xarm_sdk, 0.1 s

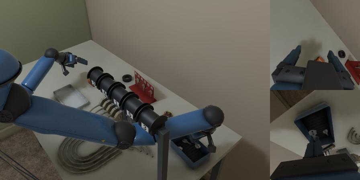R 501 -656 82, 24 27 -93, -75 66 0, 6. L 741 146 120, 74 -8 -67, 18 -93 31, 94. Camera -180 -774 887, 68 39 -62, 46 -88 -5
right.set_servo_cartesian([501.4, -655.8, 81.6, -180.0, 21.3, -131.6])
right.set_gripper_position(52)
left.set_servo_cartesian([741.1, 145.8, 120.0, 155.2, -42.4, 28.5])
left.set_gripper_position(850)

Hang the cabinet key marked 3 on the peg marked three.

right.set_servo_cartesian([520.0, -628.1, 90.7, -173.3, 25.3, -124.9])
right.set_gripper_position(0)
left.set_servo_cartesian([741.1, 145.9, 120.1, 155.2, -42.3, 28.5])
